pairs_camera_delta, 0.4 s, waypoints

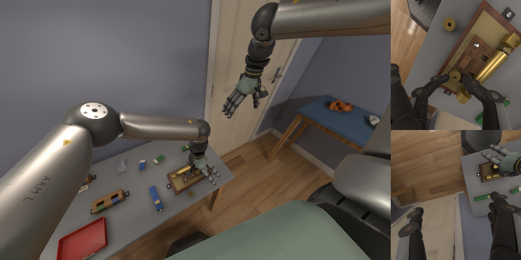R 204 -94 571, 0 70 71, -94 24 -23, 126, tips 0 -75 145, 23 74 147, 0 74 147, -23 74 147. L 12 208 674, 0 70 71, -86 -37 37, 24, tips 0 21 145, 23 -102 129, 0 -21 147, -23 -103 129. Base. Camera 692, 0 -70 -72

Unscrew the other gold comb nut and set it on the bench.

R: position x=+1 y=+2 z=-5 rotation rx=+0.2 ry=-0.1 rz=+0.1 | L: position x=+0 y=+3 z=-4 rotation rx=+0.4 ry=+35.1 rz=+36.1 grip=-1 thumb thumb_x=+0 thumb_y=+1 thumb_z=+0 index index_x=+0 index_y=+0 index_z=+0 middle middle_x=+0 middle_y=+1 middle_z=-1 ring ring_x=+0 ring_y=+1 ring_z=+0 | base forward=+0 left=+0 turn_left=+0.0
